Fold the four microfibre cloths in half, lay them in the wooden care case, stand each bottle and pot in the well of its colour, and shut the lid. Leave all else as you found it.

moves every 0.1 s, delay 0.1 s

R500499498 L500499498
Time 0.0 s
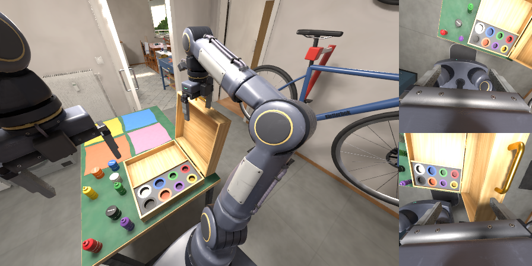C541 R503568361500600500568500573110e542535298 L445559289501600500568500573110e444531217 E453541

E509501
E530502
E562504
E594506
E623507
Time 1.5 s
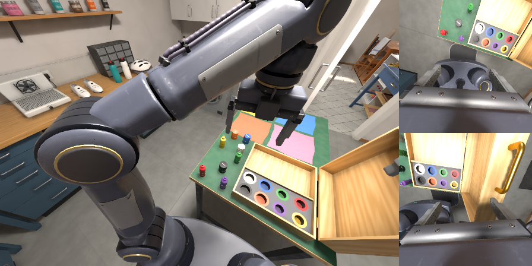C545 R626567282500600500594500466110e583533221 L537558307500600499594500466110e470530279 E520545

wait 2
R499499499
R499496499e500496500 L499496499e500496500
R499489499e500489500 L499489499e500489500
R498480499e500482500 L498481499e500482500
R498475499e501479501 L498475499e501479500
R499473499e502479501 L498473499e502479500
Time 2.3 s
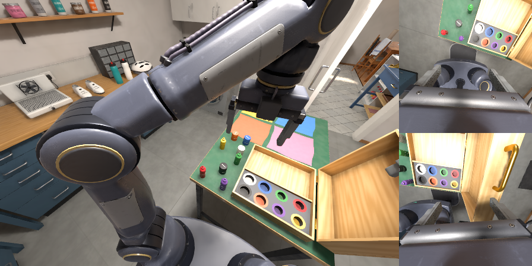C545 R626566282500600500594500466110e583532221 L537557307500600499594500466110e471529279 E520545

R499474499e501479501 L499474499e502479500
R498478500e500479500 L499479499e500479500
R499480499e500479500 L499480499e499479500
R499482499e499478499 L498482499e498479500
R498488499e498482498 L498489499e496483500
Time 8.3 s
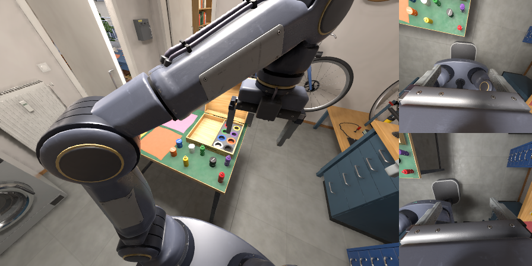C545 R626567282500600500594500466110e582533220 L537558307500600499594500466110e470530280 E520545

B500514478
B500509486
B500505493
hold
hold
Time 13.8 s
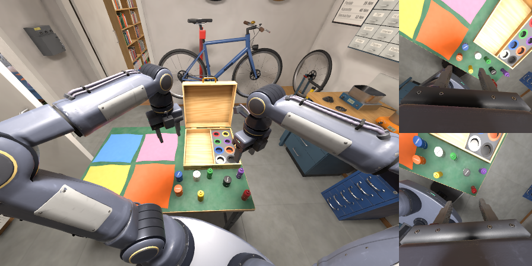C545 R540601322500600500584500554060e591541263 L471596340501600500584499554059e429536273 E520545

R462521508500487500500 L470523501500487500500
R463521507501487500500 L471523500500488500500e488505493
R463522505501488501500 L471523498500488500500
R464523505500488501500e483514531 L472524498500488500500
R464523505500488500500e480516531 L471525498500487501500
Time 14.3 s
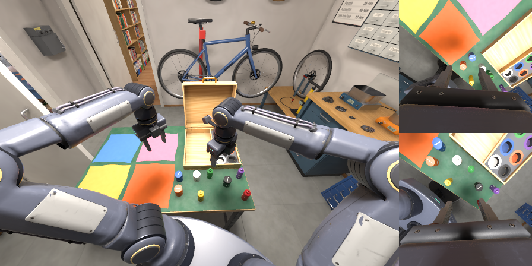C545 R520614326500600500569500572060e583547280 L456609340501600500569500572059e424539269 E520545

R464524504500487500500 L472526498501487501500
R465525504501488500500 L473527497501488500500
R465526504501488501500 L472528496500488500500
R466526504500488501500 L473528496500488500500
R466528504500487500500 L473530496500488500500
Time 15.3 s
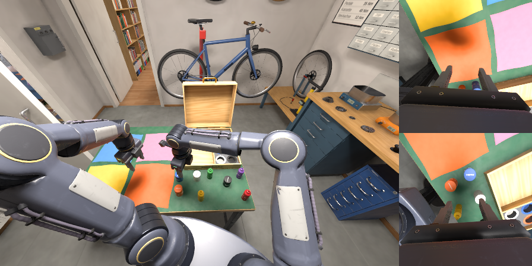C545 R481645331501600500529500596060e553568303 L426643337501600499529500596059e440533279 E520545

R470529501500488500500 L475531493501488500500
R472528500500489501500 L476531492501489500500
R473526499501490501500 L479529491500490500500
R477524499501491500500 L482526492500491500500
R481521499501492500500 L485522493500492500500
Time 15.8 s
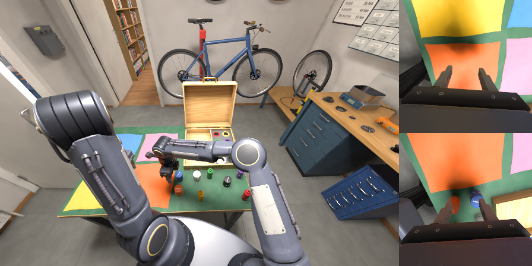C545 R466660331501600500509500600060e537580306 L413659333501600500509500600059e447538301 E520545

R484518499500493501500 L487519493500493500500
R486514498500494501500 L489516494500494500500
R490510498500496500500 L492511496501496501500
R494506499 L496506497
R499502499 L500501498500499500500
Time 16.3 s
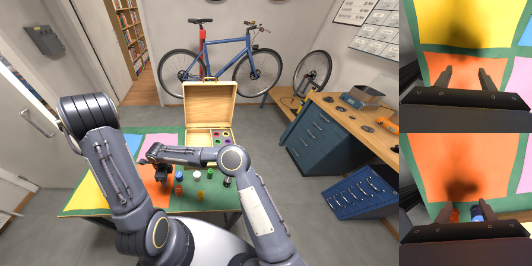C545 R460667331501600499500501600060e531586307 L408667331500600500500500600059e444543308 E520545

hold
hold
L500499499
hold
R501498498
hold
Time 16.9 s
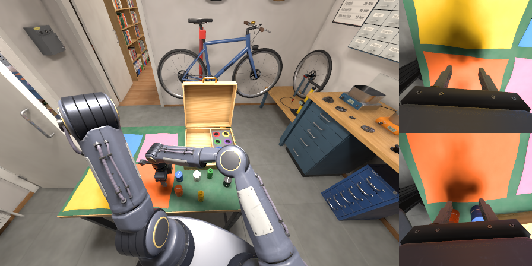C545 R460667331500600500500500600060e531586307 L408667331500600500500500600059e444543309 E520545

R501498498
hold
hold
hold
R501505499 L501504499
R501512499e500509503 L501511500
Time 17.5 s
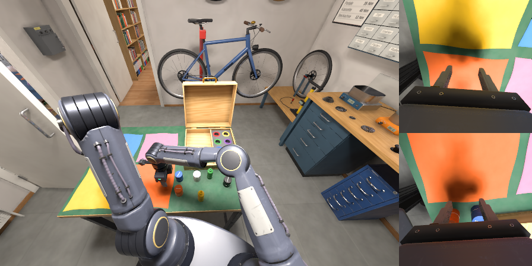C545 R460667331500600500500500600060e531586307 L408668331500600500500500600059e443543309 E520545

R501517500e500513504 L501516500500501500500
R501519500 L501518500
R502519500501500500500 L501517500
R502516499 L501515500
R501513499 L501513499501501500500
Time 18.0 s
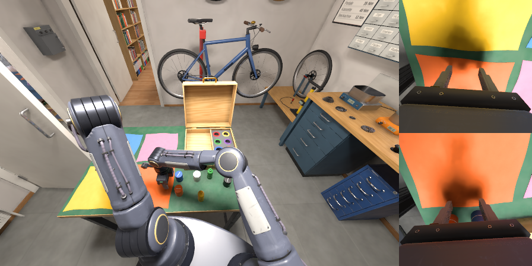C545 R460677332500600500500500600060e530591308 L408677332500600500500500600059e440549316 E520545

R501511499 L501510499
R501508499 L501507499
R501505499 L501504500
R501502499 L500502500
R500501499 L500501499
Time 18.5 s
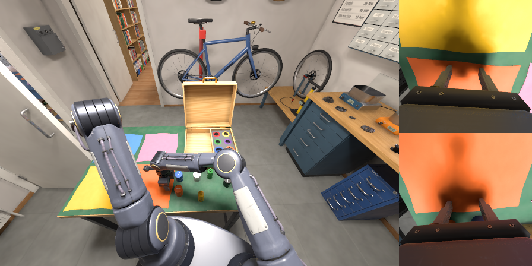C545 R460682332500600500500500600060e530593309 L408682332500600500501500600059e437552318 E520545

hold
hold
R501501499500501501497 L500501499500500501497
R501501499500501501496 L500501499500500501508
R500501499500500500508
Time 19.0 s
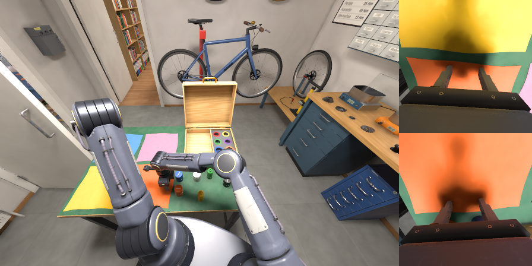C545 R460682332499600500501500600060e530594309 L408682332500600500501500600057e438552319 E520545

L500501499500500500497
R501501499501500500497
hold
R501501499500500500500
L501501499501500500497
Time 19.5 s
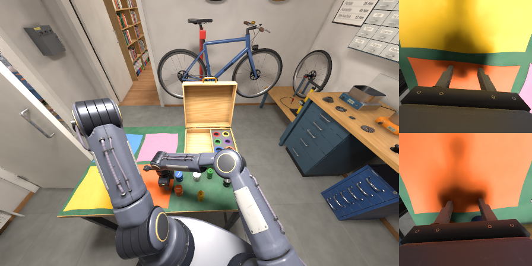C545 R460682332500600500501500600058e530594309 L408682332500600500501500600055e438552319 E520545

hold
R500501499500500500497 L501501499500500500497
hold
R501501499501500500497 L501501500500500500497
hold
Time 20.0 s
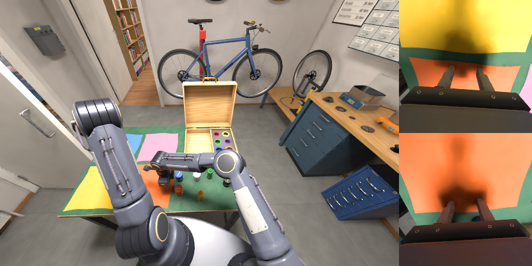C545 R460682332500600500501500600049e529594309 L408682332500600500501500600048e438552319 E520545

R501501498500500500497 L501501499501500500497
hold
R501501499500500500497 L500501499500500500497
hold
R500501499501500500497 L501501500500500500497
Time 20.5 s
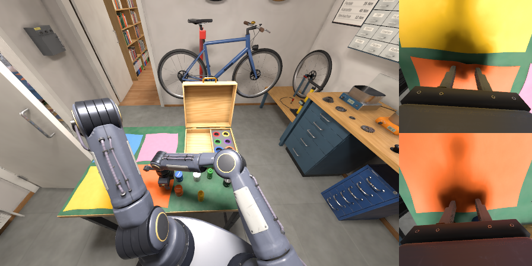C545 R460682332500600500501500600044e530594309 L408682332500600500501500600043e438552319 E520545

hold
R501501499500500500497 L501501499501500500497
hold
R501501500500500500497 L501501499500500500497
hold
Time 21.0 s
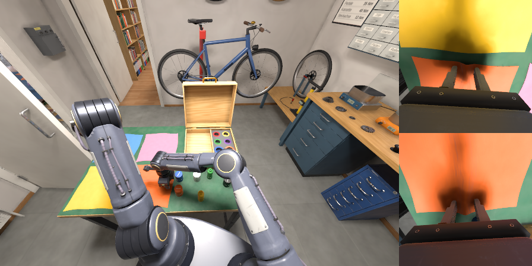C545 R460682332500600500501500600036e530594309 L408682332500600500501500600035e438552319 E520545

R500501499501500500497 L501501499500500500497
hold
R501501499500500500497 L500501499500500500497
hold
R501501499500500500497 L501501499501501500497
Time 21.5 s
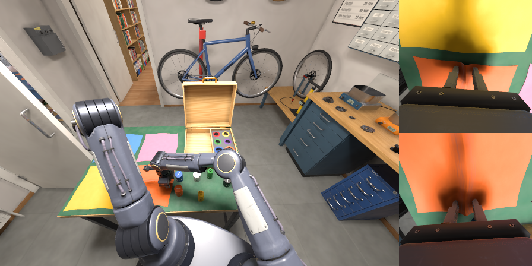C545 R460682332500600500501500600031e529594309 L408682333500600500501500600031e438552319 E520545

hold
R500501499500500500497 L500501499500500500497
hold
R501501499501500500497 L500501499500500500497
hold
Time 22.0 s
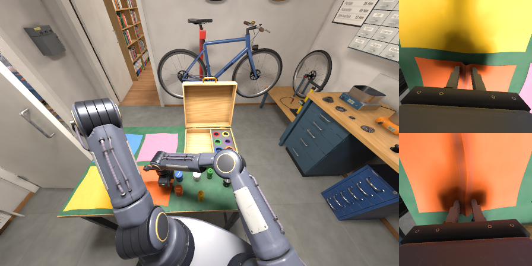C545 R460682332500600500501500600023e529593309 L408682332500600500501500600024e437552318 E520545

R501501499500500500497 L501501499500500500497
hold
R501501499500500500497 L501501499500500500497
hold
R500501499500500500497 L500501499500500500497
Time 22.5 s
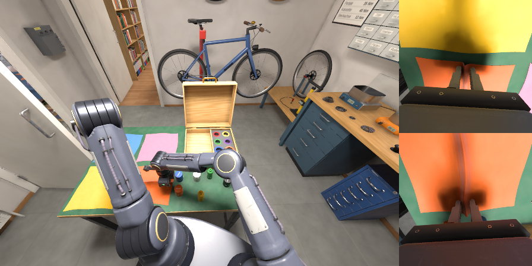C545 R460682332500600500501500600018e530593309 L408682333500600500501500600019e438552318 E520545

hold
R501501499500500500497 L500501498500500501497
hold
R501501499501500500497 L501501498500500500497
hold
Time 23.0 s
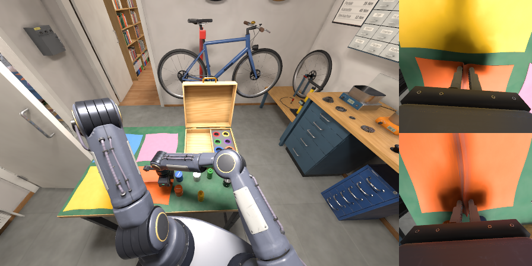C545 R460682332500600500501500600011e529593309 L408682333500600500501500600011e438552318 E520545

R501501498500500500497 L501501498500500500497
hold
R501501499500500500497 L501501499500500500497
hold
hold
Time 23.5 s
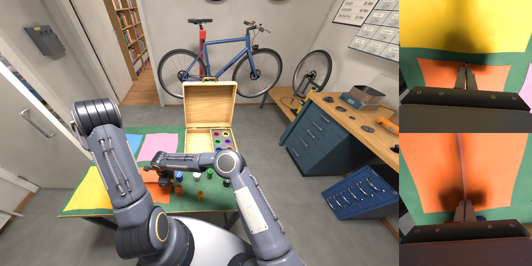C545 R460682332500600500501500600003e530593309 L408682333500600500501500600003e438552318 E520545

hold
hold
R501501499500500500508 L500501498500500500496
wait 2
L500501499500501500508
hold
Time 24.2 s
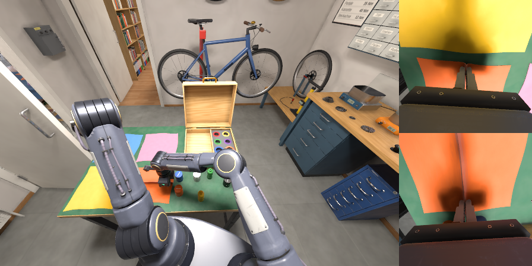C545 R460682332500600500501500600003e530593309 L408682333500600500501500600002e437552318 E520545

hold
R501495498500500500507 L501495499500500501507
R501488498 L501488498
R500479499 L501479498
R500473498 L501474498
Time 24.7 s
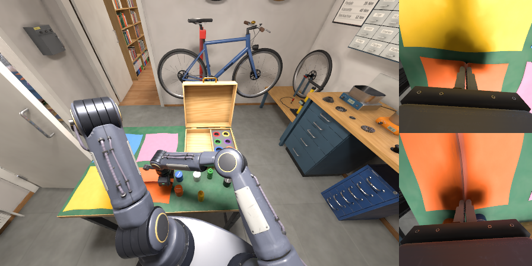C545 R460677332500600500501500600003e531590308 L408677332500600500501500600003e440548315 E520545

R500472498 L500472499
R501473498e503490498 L500472499
R501472499e503491498 L500472499
R501472499 L501472499
R500472499 L501473499
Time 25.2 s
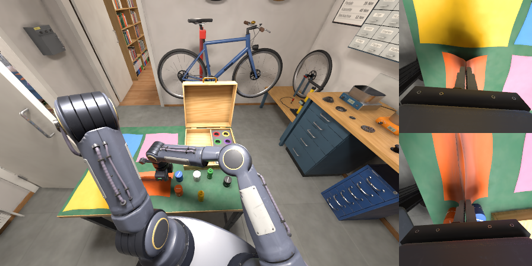C545 R460662332500600500501500600003e532583306 L408662332500600500501500600003e445540304 E520545

R500473499 L501473499
R500473499 L501472499e504489479
R501473499500500499500 L501473498
R501477498 L501478498500500501500
R500483498 L500484498
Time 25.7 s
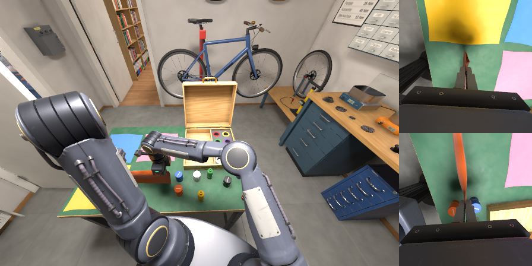C545 R460649332500600500501500600003e532577304 L408649332500600500501500600003e446534291 E520545

R500490499 L500490499
hold
hold
hold
L501499498500500500500
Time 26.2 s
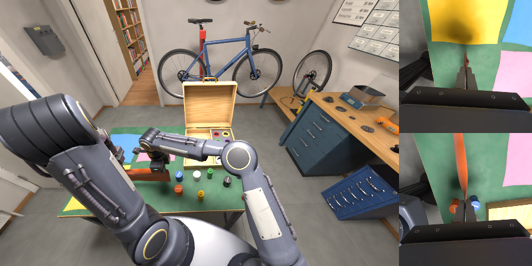C545 R460646332501600500501500600003e532576303 L408647332499600500501500600003e445534289 E520545

hold
hold
R501500499
hold
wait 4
R502498500500502501500 L502497505500502500500
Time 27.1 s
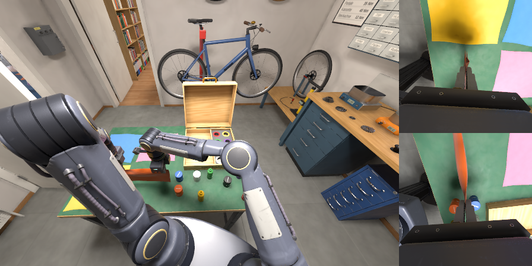C545 R460647332501600500501500600003e532576303 L408647332499600500501500600003e445534289 E520545

R503496502499505501500 L504495511500504500500
R504494504499507501500 L506493516500506500500
R505493505498509500500 L508493520500508499500
R506492507498510500500 L509492525500511500500
R507491508498511500500 L510491529500512500500
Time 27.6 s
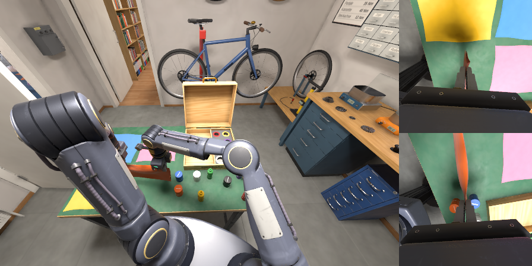C545 R462644334499600498513502599003e534576304 L411644341500600500512500599003e449535295 E520545

R507491508498512501500 L511490530501512500500
R507491508497513501500e503504503 L512491530501512500500
R506492508497513501500 L513492529500513500500
R506493508497512501500 L514493529500513500500
R506494507497512501500 L514494528501512500500
